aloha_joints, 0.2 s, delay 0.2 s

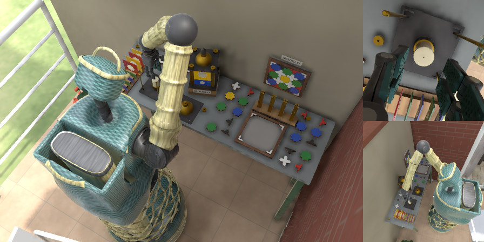R joints 150 0 45 123 -34 -39 -21, 502 102 158, 1 0 -100, -100 1 -1, 50. Torso joints 617. Base. Camera -401 -694 1678, 40 29 -87, 49 -87 -6
[2.609, -0.002, 0.777, 2.142, -0.600, -0.687, -0.368, 0.44, 0.617, 0.000, 0.000, 0.000]

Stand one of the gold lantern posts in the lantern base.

[2.691, 0.117, 0.845, 2.096, -0.537, -0.888, -0.427, 0.44, 0.617, 0.000, 0.000, 0.000]
